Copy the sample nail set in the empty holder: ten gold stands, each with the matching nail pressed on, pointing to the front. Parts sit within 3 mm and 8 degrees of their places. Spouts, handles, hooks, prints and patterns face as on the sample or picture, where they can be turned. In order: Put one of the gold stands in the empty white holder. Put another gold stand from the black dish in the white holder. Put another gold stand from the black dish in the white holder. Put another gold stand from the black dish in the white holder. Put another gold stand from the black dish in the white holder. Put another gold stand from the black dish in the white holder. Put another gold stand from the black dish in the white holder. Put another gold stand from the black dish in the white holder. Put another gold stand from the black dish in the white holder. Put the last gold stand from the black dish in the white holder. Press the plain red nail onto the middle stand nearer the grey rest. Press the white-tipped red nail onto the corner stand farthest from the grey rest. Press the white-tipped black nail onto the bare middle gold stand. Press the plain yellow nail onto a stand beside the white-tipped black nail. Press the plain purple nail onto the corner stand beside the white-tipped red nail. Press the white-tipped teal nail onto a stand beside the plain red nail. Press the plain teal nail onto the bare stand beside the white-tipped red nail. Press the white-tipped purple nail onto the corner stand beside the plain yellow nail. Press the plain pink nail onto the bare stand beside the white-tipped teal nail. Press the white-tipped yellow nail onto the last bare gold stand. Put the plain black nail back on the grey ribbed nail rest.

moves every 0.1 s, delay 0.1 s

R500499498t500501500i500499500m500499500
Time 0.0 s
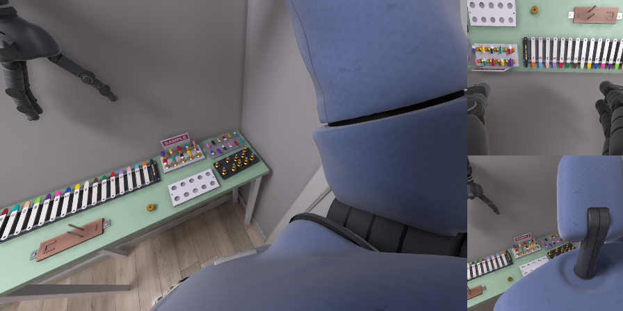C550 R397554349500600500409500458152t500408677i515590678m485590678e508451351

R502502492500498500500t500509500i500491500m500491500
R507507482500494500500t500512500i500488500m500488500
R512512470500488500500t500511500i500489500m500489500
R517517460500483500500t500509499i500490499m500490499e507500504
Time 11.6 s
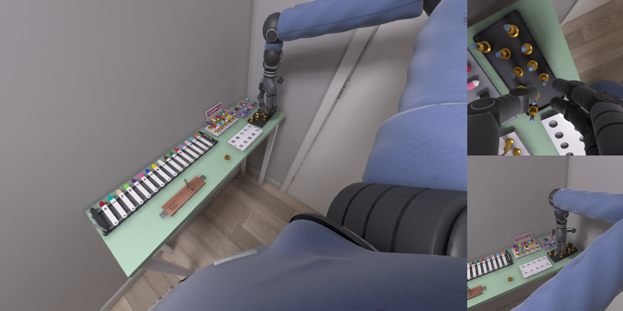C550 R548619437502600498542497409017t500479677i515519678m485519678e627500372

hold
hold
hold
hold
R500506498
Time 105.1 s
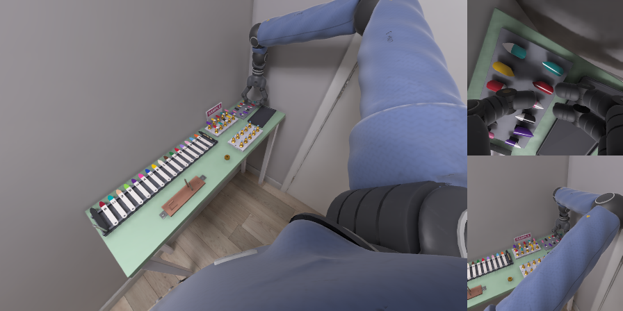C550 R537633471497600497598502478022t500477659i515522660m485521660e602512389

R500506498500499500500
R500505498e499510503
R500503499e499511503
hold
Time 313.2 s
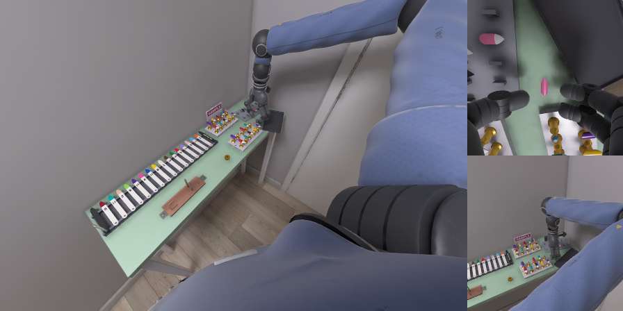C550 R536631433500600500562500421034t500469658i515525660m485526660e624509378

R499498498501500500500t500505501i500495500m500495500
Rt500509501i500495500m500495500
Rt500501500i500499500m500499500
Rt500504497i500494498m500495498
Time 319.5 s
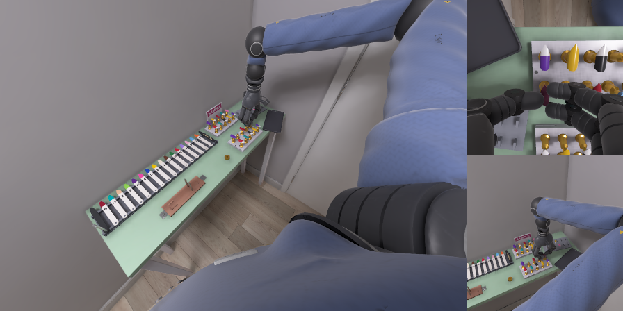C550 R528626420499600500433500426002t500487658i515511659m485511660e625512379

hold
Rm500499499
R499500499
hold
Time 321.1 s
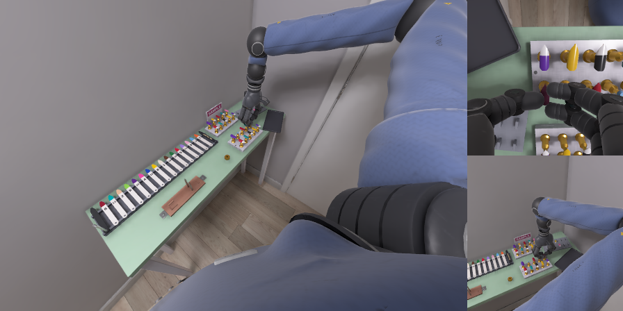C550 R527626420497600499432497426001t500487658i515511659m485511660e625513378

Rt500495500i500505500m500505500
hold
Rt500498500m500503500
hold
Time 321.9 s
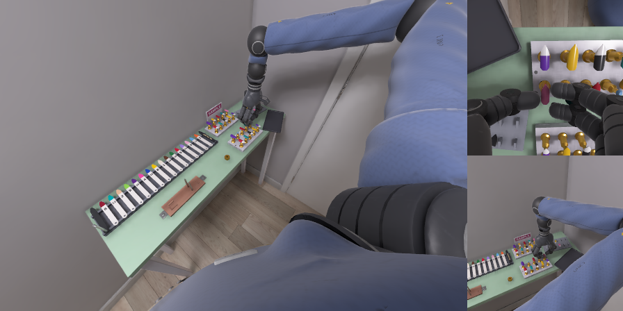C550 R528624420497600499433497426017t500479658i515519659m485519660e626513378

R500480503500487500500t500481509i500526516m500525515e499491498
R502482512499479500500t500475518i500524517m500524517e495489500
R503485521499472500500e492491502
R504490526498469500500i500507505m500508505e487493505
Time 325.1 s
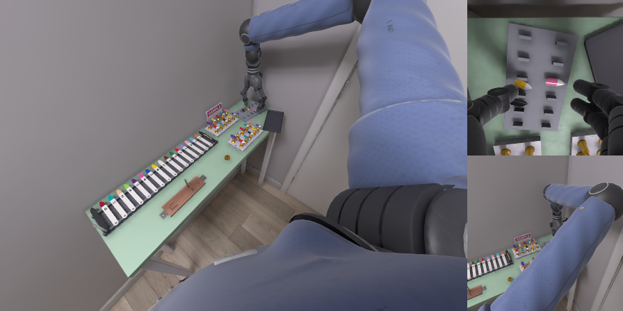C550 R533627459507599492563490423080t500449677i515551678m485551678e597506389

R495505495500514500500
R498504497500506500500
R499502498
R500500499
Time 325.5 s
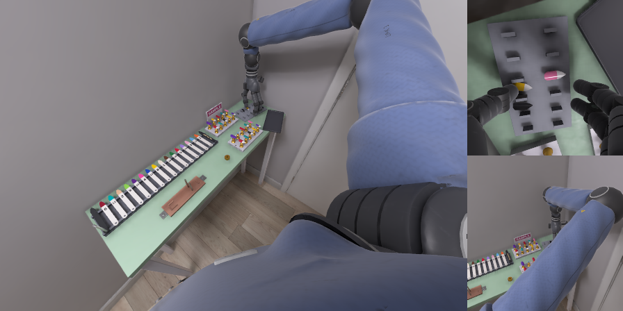C550 R532630458506599491552489415080t500449677i515551678m485551678e598508389

hold
hold
hold
hold
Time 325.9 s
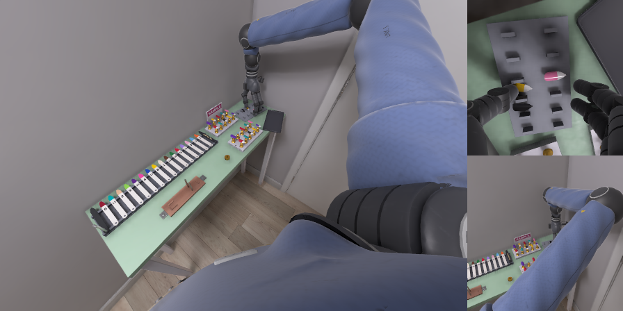C550 R532630458505599491552490415080t500449677i515551678m485551678e598508389

hold
R499499498
hold
R500500499
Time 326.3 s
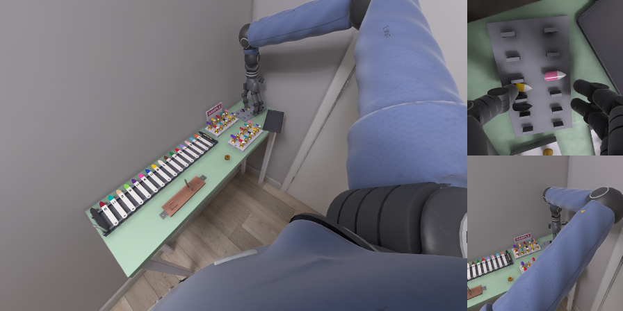C550 R532630458505599491552490415080t500449677i515551678m485551678e598508389

hold
hold
Rt500499500
hold
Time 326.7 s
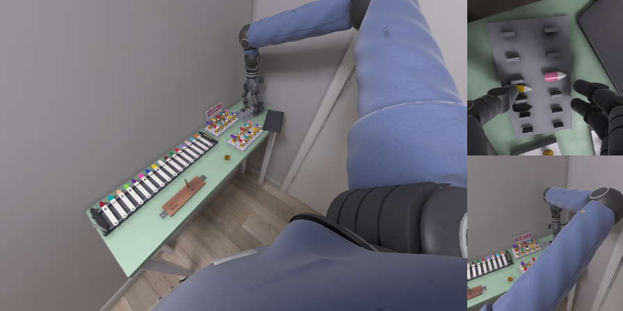C550 R532631458505599491552490415080t500449677i515551678m485551678e598508389

hold
hold
hold
hold
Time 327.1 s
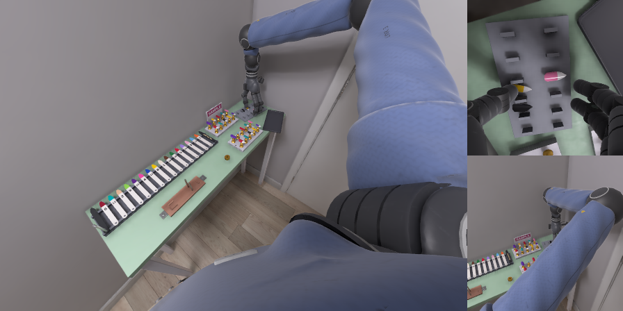C550 R532631458505599491552490415080t500448677i515551678m485551678e598508389

R500498496
R501498494
R503498492
R505498492500501500500
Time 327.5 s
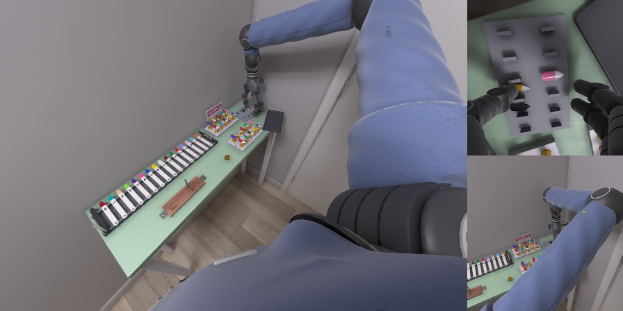C550 R533631456505599491552490415080t500448677i515551678m485551678e600508388

R505498492500503500500
R504499492500504500500
R502499492500505500500
R502498491500506500500
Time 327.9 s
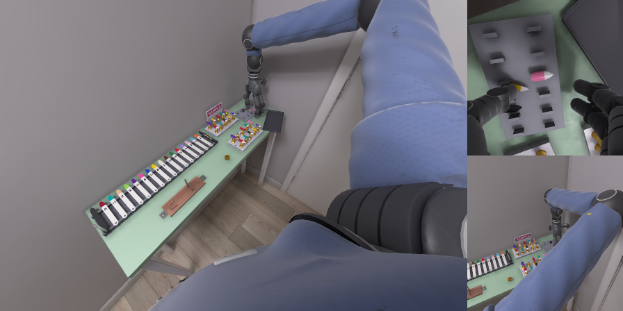C550 R534631454505599491547490412080t500448677i515551678m485551678e603509387

R501498492500507500500
R501498493500506500500
R500499495500504500500
hold
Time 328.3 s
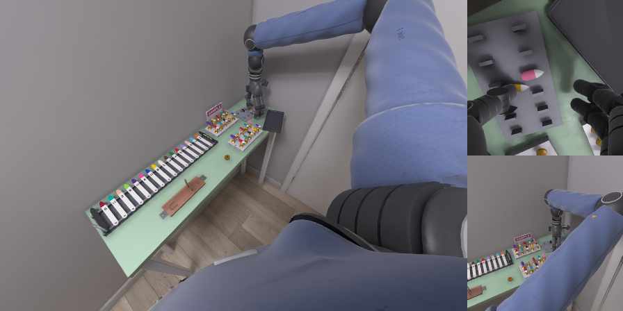C550 R535631451504600491539490409080t500448677i515551678m485551678e606509386

hold
hold
hold
hold
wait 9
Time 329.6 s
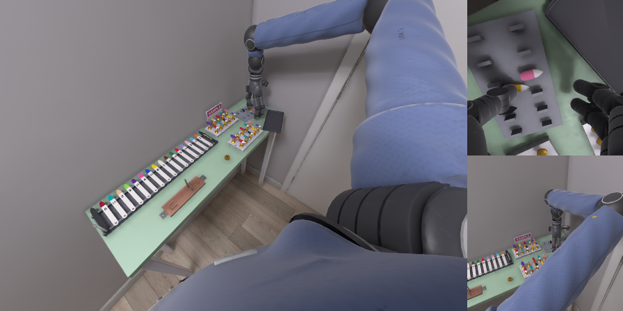C550 R535631451504600491539490409080t500448677i515551678m485551678e606510386

hold
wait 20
R494496498500512499500
R488494497499526500500
R485494498499537500500e497510504
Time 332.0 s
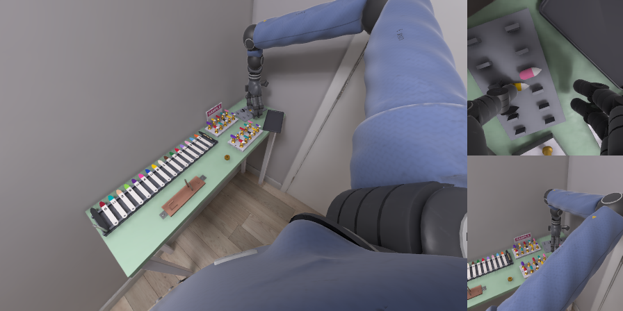C550 R532630451502599490521489403080t500448677i515551678m485551678e606511387

R486494500498544500500e500511503
R486494502498547500500e502514503
R486496504498548501500e505516502
R487498507498547501500
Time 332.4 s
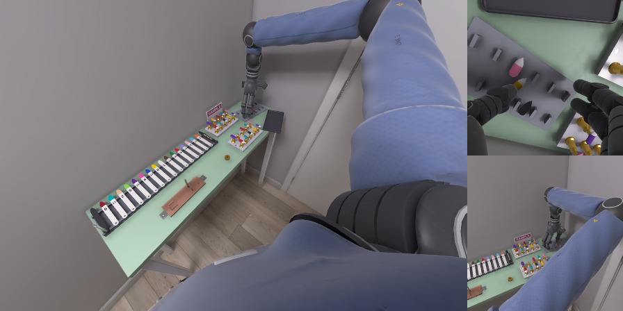C550 R526628452494599488454487412080t500448677i515551678m485551678e607516388

R489500510498548502500
R491500510499541503500
R495500506499525502500
R497500502500511501500
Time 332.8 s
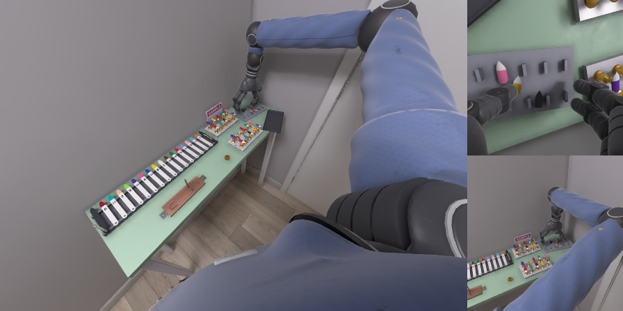C550 R522629457485599492413483453080t500448677i515551678m485551678e611522388

hold
hold
hold
hold
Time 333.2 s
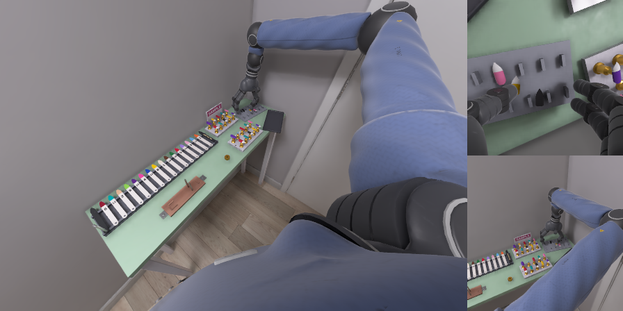C550 R522629457485599492413483454080t500448677i515551678m485551678e611523388

hold
R500499498
hold
R500499499
R499499499
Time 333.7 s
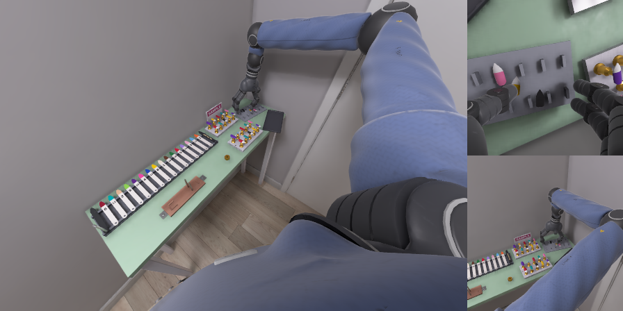C550 R522629457485599492413483454080t500448677i515551678m485551678e612523387

R499500499
hold
hold
hold
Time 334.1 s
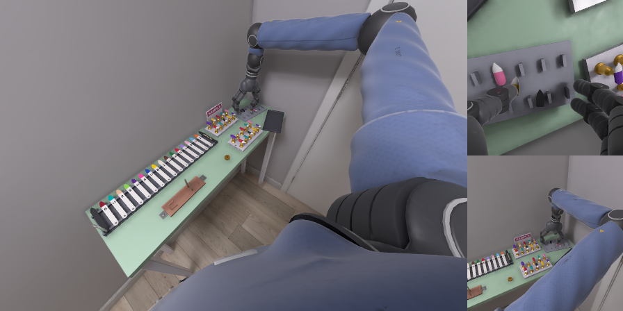C550 R522630457485599492413483454080t500448677i515551678m485551678e611523388

R500498498
hold
hold
hold
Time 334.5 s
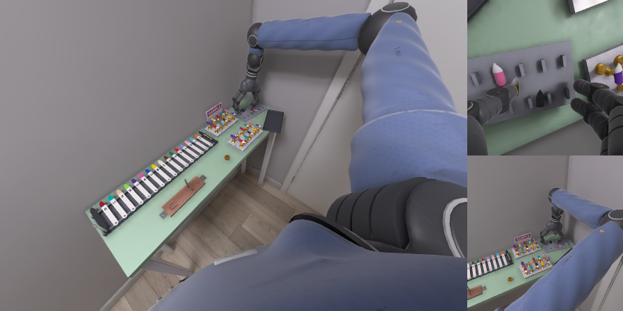C550 R522630457485599492413483454080t500448677i515551678m485551678e612523387

hold
hold
R498497500498505503500
R496495501497508506500
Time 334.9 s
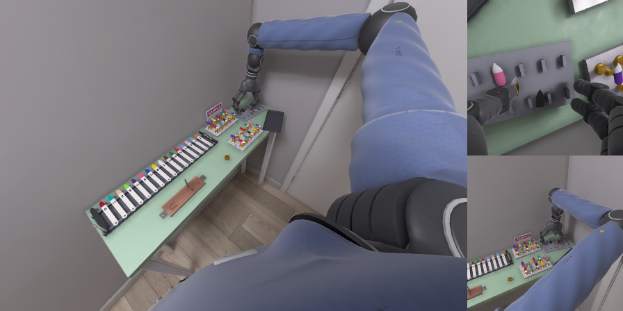C550 R521629457482598491411480459080t500448677i515551678m485551678e612524387

R496495500497505506500
R497496498498499506500
R496496494498491505500
R496496491498485504500
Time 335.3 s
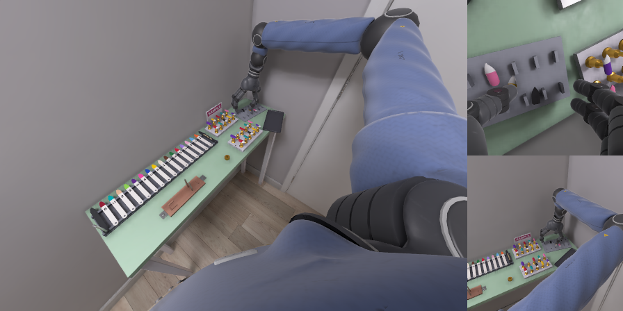C550 R520628456475596486416471454080t500448677i515551678m485551678e614526387

R497496490498483504500
R499496491497485505500e490492503
R500497494498491503500
hold
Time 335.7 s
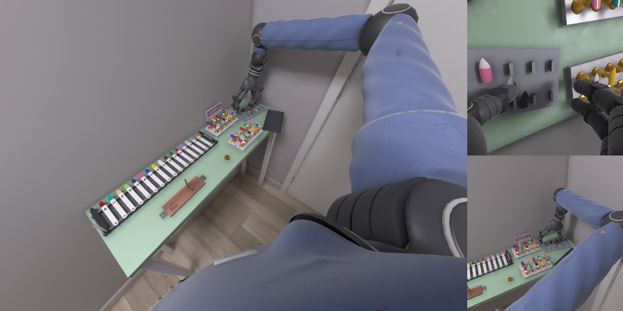C550 R519627453473594479427466441081t500448677i515551678m485551678e612523387

hold
R499498499
R499498499500500500500
hold
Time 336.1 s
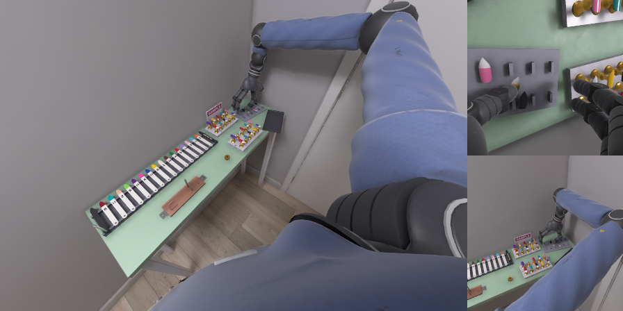C550 R519627453473594478427465441081t500448677i515551678m485551678e612523387

R500498498500499500500
R502498495499494501500
R503497492497489503500
R503496491496487504500
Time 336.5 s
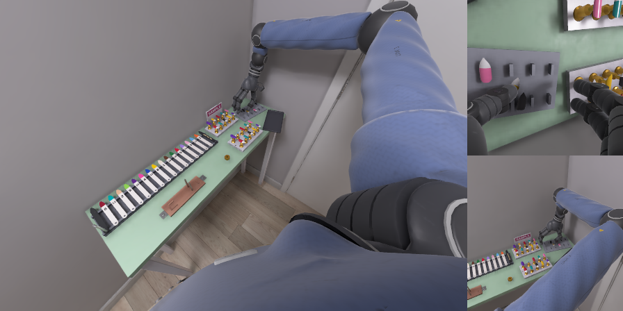C550 R520627451473593474433463436081t500448677i515551678m485551678e611522388

R503496492496487504500e484492505
R502497493496489503500e481488505
R501497494497492502500e482491505
R500497494497495502500e487497504
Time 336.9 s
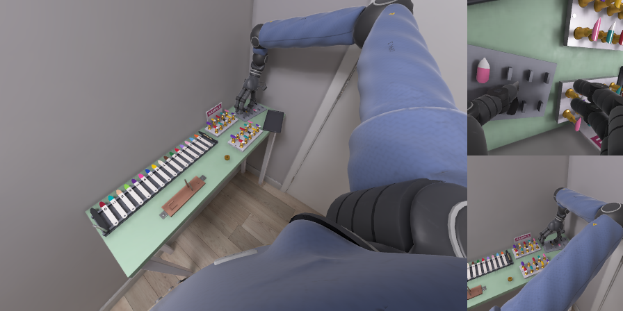C550 R521626448473590465447456428081t500448677i515551678m485551678e605518389

R500498495498497501500
hold
R499498498
R500498498500500500500
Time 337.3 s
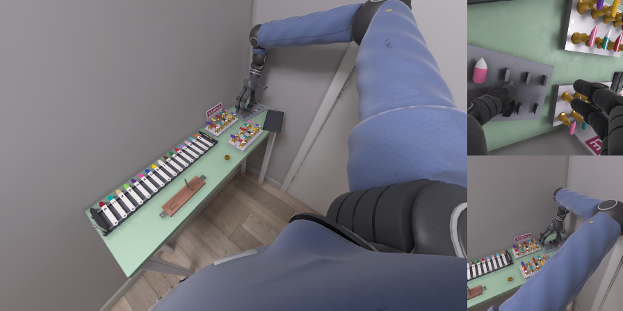C550 R521626447474589462449454427081t500448677i515551678m485551678e604517389

hold
hold
hold
R500498497499496500500
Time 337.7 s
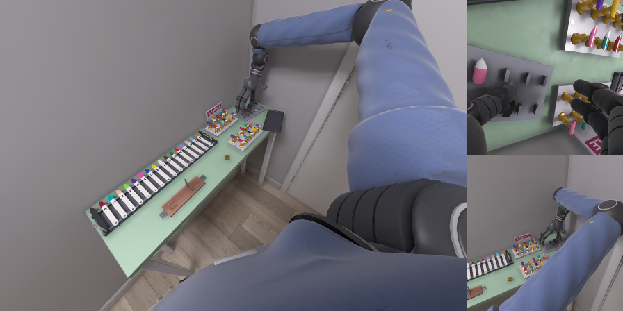C550 R522626447473589462449454427081t500448677i515551678m485551678e604517389

R501498495499492501500
R500498495500492501500
R501499494500493500500
R503499495503488498500
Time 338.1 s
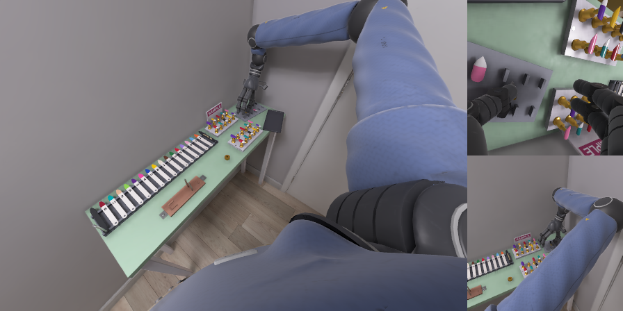C550 R522626446477588459458453423081t500448677i515551678m485551678e600515390

R505499496506480497500
R505498495509470497500
R507499495512462497500e475473499
R509500497514455499500e485472495
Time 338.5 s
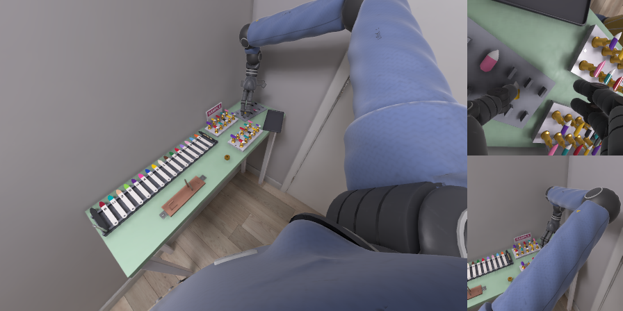C550 R526626444497594465494465406080t500448677i515551678m485551678e592506390

R511501498514452502500e496474492
R512503501513452504500e510488493
R512503505511453505500e523502494
R511503507508457505500e525513497
